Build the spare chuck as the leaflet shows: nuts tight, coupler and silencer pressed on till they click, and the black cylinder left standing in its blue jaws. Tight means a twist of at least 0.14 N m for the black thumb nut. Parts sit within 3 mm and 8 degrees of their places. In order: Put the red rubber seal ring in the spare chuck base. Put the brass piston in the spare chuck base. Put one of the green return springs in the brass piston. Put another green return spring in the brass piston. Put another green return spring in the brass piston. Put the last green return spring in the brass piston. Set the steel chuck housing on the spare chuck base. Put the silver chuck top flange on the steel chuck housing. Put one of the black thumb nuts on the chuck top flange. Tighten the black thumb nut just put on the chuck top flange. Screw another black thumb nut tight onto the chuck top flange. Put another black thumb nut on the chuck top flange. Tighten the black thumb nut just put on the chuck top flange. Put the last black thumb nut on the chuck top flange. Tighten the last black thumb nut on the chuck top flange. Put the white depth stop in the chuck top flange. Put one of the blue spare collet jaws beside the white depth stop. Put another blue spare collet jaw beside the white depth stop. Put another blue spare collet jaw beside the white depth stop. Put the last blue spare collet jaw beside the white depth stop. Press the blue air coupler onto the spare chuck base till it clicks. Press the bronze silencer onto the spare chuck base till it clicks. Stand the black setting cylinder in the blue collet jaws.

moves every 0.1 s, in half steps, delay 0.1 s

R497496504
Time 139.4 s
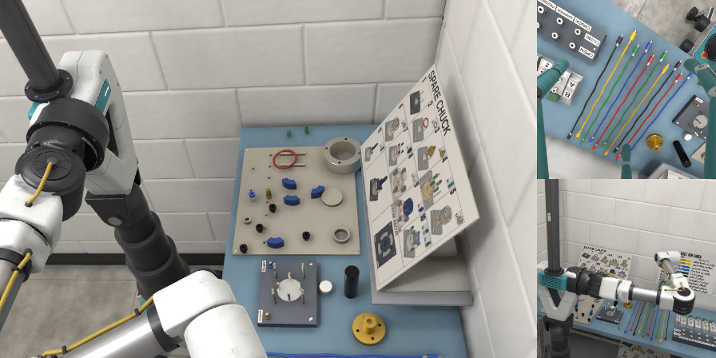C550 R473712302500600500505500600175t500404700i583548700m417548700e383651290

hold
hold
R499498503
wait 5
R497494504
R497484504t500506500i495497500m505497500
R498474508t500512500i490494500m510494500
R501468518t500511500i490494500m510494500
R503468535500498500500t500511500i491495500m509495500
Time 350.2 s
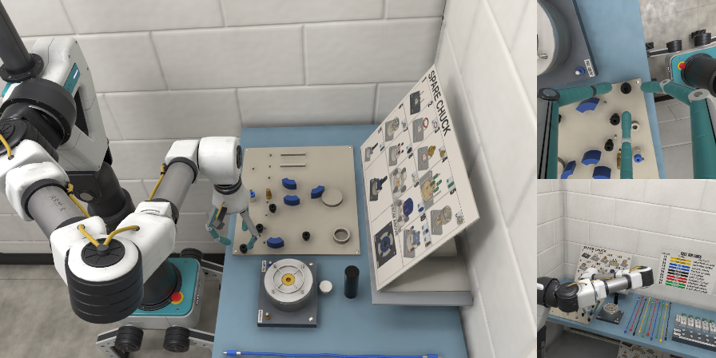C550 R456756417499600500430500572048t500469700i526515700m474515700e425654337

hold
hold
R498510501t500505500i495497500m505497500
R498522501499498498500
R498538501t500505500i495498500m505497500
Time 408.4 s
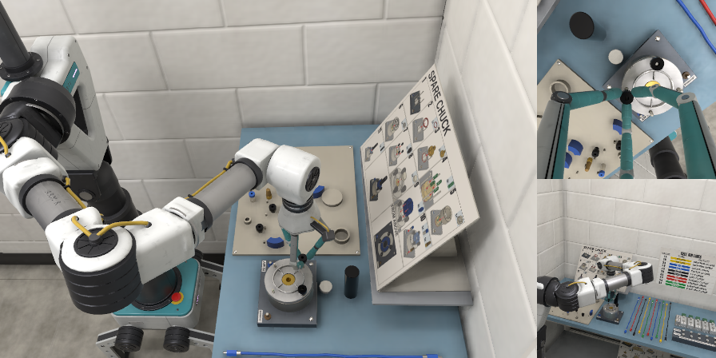C550 R493745395500600500402500479015t500486699i513507699m489507699e425649338

R497508504
R496510502
R498510501
R498510501
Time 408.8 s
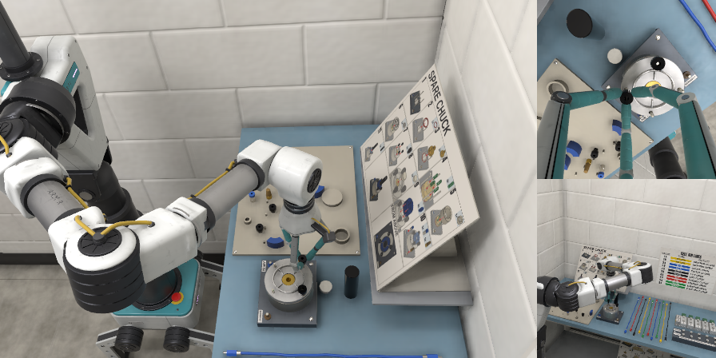C550 R493747395499600500402499479015t500486699i513507699m488506699e426650339

R499510503
R497510504
R497508504
hold
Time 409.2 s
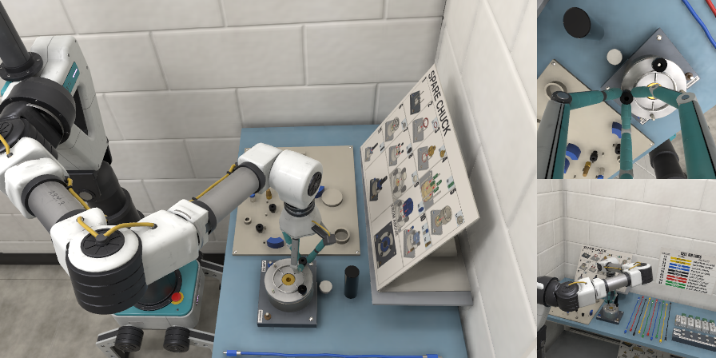C550 R493749395499600500402499479015t500486699i513507699m488506699e426651339

hold
hold
hold
R499496503502512499500t500512495i481490492m518491493
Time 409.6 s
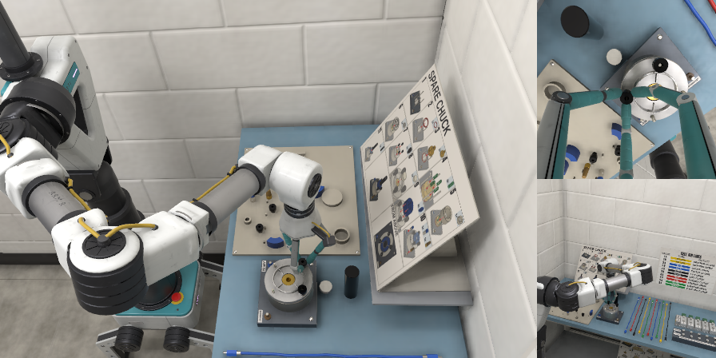C550 R493750395499600500402499479015t500486699i513507699m488506699e427651339

R498498501501532497500t500513495i480490491
R496498502501568497500m519490492e495502496
R496496502499602498500
R497496504500624500500e501496502
